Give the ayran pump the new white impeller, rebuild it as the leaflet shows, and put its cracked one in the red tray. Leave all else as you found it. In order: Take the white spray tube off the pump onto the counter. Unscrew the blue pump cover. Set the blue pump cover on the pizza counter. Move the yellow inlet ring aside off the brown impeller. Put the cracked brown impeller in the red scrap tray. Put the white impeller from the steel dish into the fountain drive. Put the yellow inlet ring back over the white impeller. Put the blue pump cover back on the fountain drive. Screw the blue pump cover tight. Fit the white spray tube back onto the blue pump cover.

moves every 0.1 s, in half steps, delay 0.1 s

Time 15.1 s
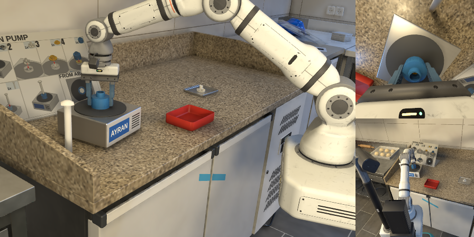C520 R442607551500600501403500474056e528520528

R500496500498392499500
R500496500498392499500
R500496500498392499500
R500496500498392499500
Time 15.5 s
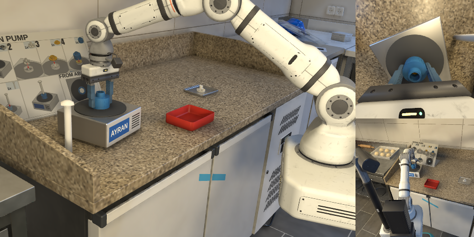C520 R442607551500600500441500419056e528520528

R500496500498392499500
R500496500498390499500
R500496500498390499500
R500496500499392497500
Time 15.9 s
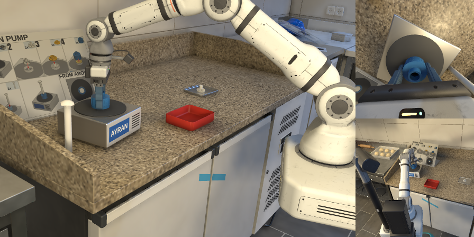C520 R442607551499600500516500401056e528520528

R500496500499392497500
R500496500499392497500
R500496500498392499500
R500496500499392497500
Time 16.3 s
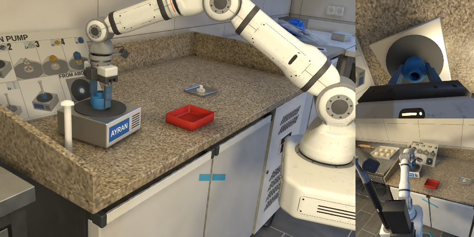C520 R442607551499600500587501450056e528520528

R500496500499392497500
R500496500499392497500
R500496500499392497500
R500496500499392497500
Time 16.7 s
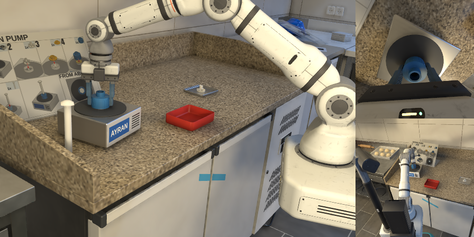C520 R442606551499600500597501526056e528520528

R500496500500392500500
R500496500500398500511
R500496500501434498500
hold
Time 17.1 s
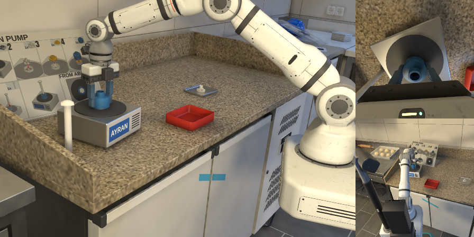C520 R442606551500600500554500584056e528520528

R500496500500496500500
R502502501500508500500
R502502501500542500500
R502500501500580500500
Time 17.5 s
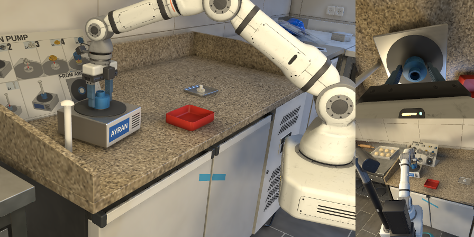C520 R442606551500600500555500584067e528520528

R502498501500600500500
R500500500500604500500
R500500500500604500500
R501500498500604500500
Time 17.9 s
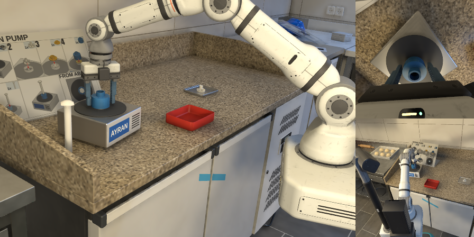C520 R442606551500600500596500528067e528520528

R501498498501604498500
R500500500501604498500
R500500500500604500500
R502500501502604501500
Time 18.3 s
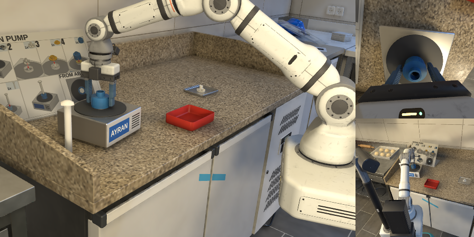C520 R442606551500600500589500454067e528520528

R500498500502604501500
R500500500500604500500
R500500500500604500500
R502498501500604500500
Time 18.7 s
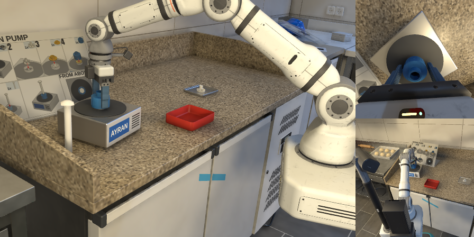C520 R442606551500600500542500409067e528520528

R501498498500604500500
R500500500500604500500
R500500500500604500500
R500500500500604500500
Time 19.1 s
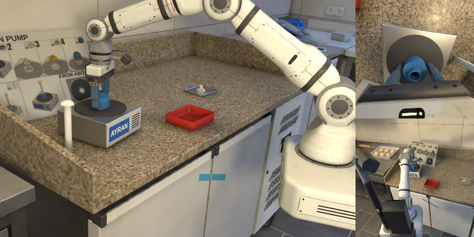C520 R442606551500600500459500409067e528520528

R500498500500604500500
R500498500500596500500
R500500500500562500500
R500500500500524500500
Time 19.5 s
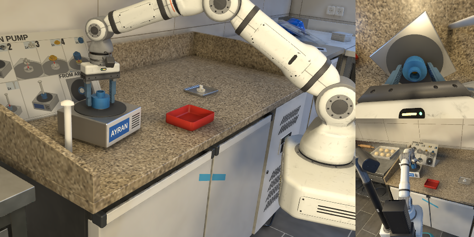C520 R442606551500600500410500457067e528520528

hold
R500500500500500500460
R503500499500500500460
R503500499500500500460
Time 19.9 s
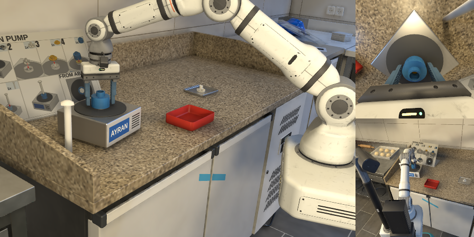C520 R442606551500600500408500461066e528520528

R500498500500498500460
R500498500500498500490
R500498500500500500490
R500498500500500500490
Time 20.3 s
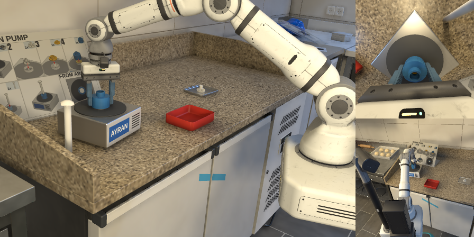C520 R442606551500600500408500461056e528520528

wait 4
R500498500500458500500
R500498500500416500500
R500498500500398500500
R500498500500396500500
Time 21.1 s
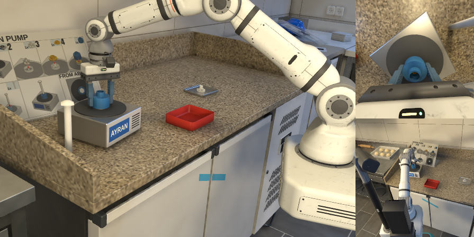C520 R442606551500600500430500429056e528520528

R500498500500396500500
R500498500498396499500
R500498500498396499500
R500498500498396499500
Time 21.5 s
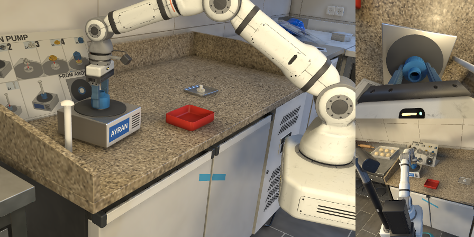C520 R442606551500600500497500400056e528520528

R500498500498396499500
R500498500498396499500
R500498500498396499500
R502498501498396499500
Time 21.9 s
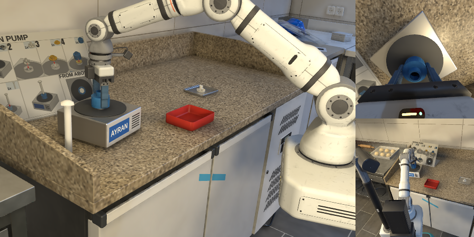C520 R442606551500600501567501425056e528520528

R502498501498396499500
R500498500498396499500
R500498500498396499500
R500498500499396497500
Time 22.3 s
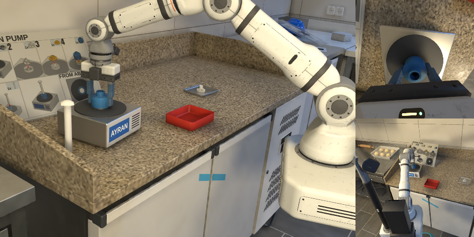C520 R442606551499600500600501491056e528519528

R500498500499396497500
R500498500499396497500
R499498502499396497500
R499498502501402498511
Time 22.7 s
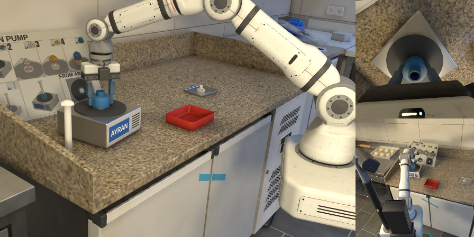C520 R442606551499600500584501554056e528519528

R499498502500438500500
R500498500500476500500
hold
R501500498501506498500
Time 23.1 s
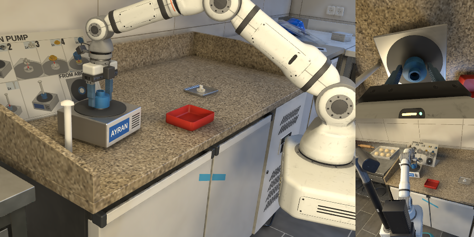C520 R442606551499600500550500586067e528519528

R500500500501542498500
R500500500500582500500
R502500501500602500500
R502498501500606500500
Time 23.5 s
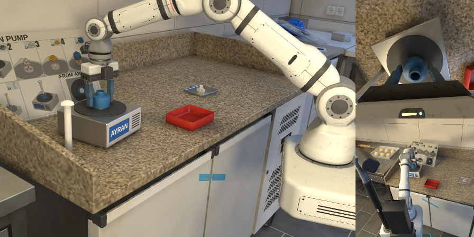C520 R442606551500600500579500561067e528520528

R500500500500606500500
R500500500500606500500
R500500500501606498500
R500498500501604498500
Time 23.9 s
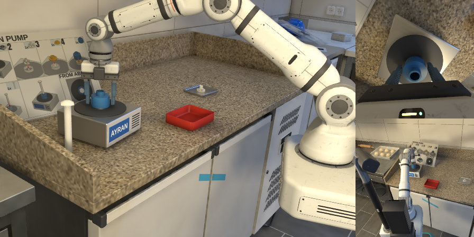C520 R442606551500600499599500488067e528520528

R500500500502604501500
R503500499502606501500
R503498499500606500500
R500498500500606500500
